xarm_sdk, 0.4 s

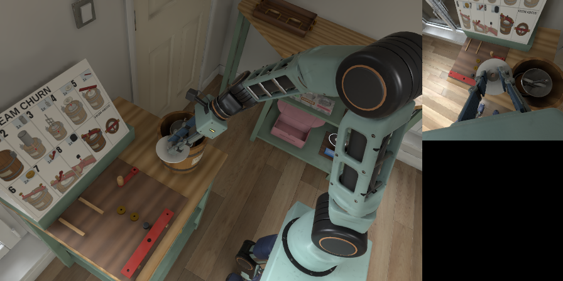R 485 -64 1066, 48 32 -82, 56 -83 0, 32. Base. Camera 239 382 1749, 19 -59 -78, -86 -48 16
arm.set_servo_cartesian([484.7, -63.6, 1066.1, 179.8, -35.1, 34.3])
arm.set_gripper_position(194)
base.move(0.0, 0.0, 0.0)

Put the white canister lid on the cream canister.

arm.set_servo_cartesian([476.9, -108.9, 1083.7, 179.6, -34.8, 27.4])
arm.set_gripper_position(126)
base.move(-0.1, -0.2, 0.0)
